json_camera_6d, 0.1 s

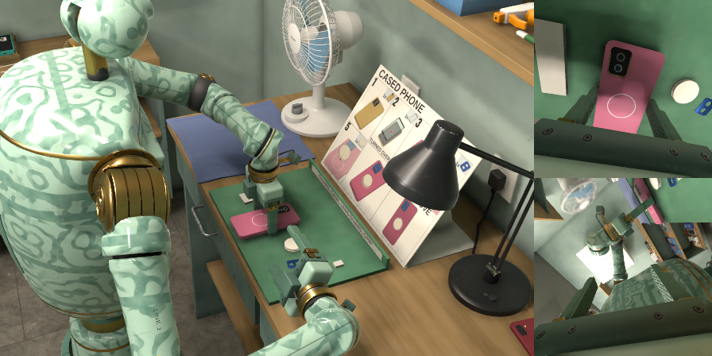R 34 138 1274, -37 -56 74, -36 82 44, 84. L -5 91 1561, 2 80 60, 38 55 -74, 73. Base. Camera 1045, 0 -80 -60
{"right": {"position": [0.034, 0.138, 1.274], "rotation": [0.857, 0.101, 0.506, -0.358, 0.823, 0.442], "gripper": 0.084}, "left": {"position": [-0.005, 0.091, 1.561], "rotation": [0.923, -0.245, 0.298, 0.385, 0.550, -0.741], "gripper": 0.073}, "base": [0.000, 0.000, 0.000]}

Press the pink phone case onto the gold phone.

{"right": {"position": [0.034, 0.138, 1.274], "rotation": [0.856, 0.101, 0.506, -0.358, 0.823, 0.442], "gripper": 0.084}, "left": {"position": [-0.005, 0.097, 1.566], "rotation": [0.923, -0.245, 0.297, 0.385, 0.549, -0.742], "gripper": 0.063}, "base": [0.000, 0.000, 0.000]}
